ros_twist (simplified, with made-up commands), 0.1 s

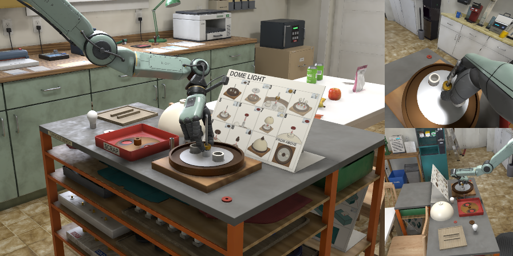R 652 -155 91, 22 -26 -94, -75 -66 0, 22, tips 19 27 149, 20 85 150, 8 52 86, -13 48 78. Base. Camera 148 -1456 606, 32 90 -31, 94 -33 -1

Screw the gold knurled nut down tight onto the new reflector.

twist: {linear: {x: -0.002, y: -0.004, z: 0.005}, angular: {x: -0.01, y: -0.03, z: 0.86}}
gripper: {position: 0.022}
thumb: {thumb_x: 0.000, thumb_y: 0.000, thumb_z: 0.000}
index: {index_x: 0.000, index_y: 0.000, index_z: 0.000}
middle: {middle_x: 0.000, middle_y: 0.000, middle_z: 0.000}
ring: {ring_x: 0.000, ring_y: 0.000, ring_z: 0.000}
cmd_vel: {linear: {x: 0.000, y: 0.000}, angular: {z: 0.00}}
